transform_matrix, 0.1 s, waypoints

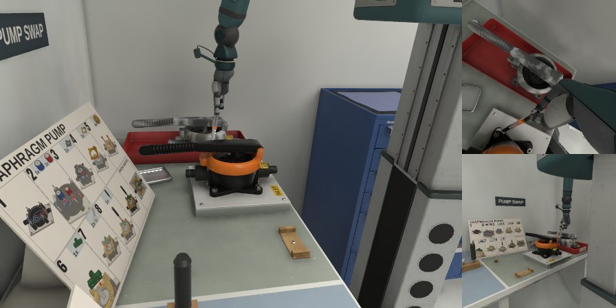R 470 -225 186, 4 59 -81, -2 -81 -59, 0, tips 15 42 123, 17 51 123, 7 45 63. Base. Camera 455 800 478, -3 -92 -39, -100 2 4
matrix: 0.999 -0.016 0.040 0.470 -0.037 -0.807 0.589 -0.225 0.023 -0.590 -0.807 0.186; gripper: 0.000; thumb: 0.015 0.042 0.123; index: 0.017 0.051 0.123; middle: 0.007 0.045 0.063
base: 0.000 0.000 0.000

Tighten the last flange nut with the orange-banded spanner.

matrix: 0.999 -0.017 0.040 0.470 -0.037 -0.807 0.589 -0.225 0.023 -0.590 -0.807 0.186; thumb: 0.019 0.064 0.113; index: 0.024 0.021 0.103
